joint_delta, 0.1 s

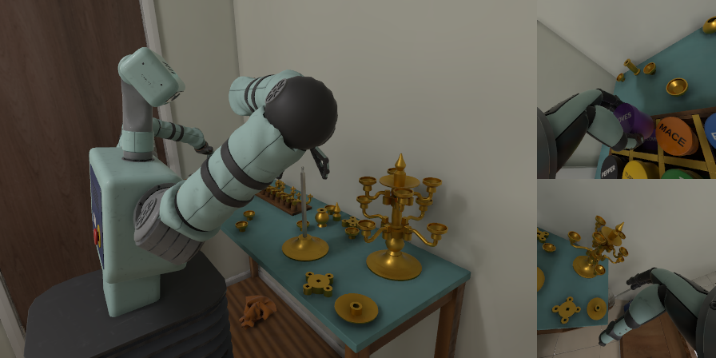R joints -35 139 87 129 145 -125 155, 361 -193 335, 0 -1 -100, 82 -57 1, 81, tips 13 -10 103, 18 89 104, 3 90 105. L joints 70 102 -88 73 102 -39 42, 485 687 109, 0 2 -100, -81 -59 -1, 36, tips 14 -15 104, 18 -64 105, 3 -62 105. Torso joints 205. Base. Camera -59 -768 580, 47 82 -33, 85 -52 -6

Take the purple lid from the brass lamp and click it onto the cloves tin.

R499500500500498501499500t500500500 L528533520602447438581485t502483498i500514498m500504499 B500500500
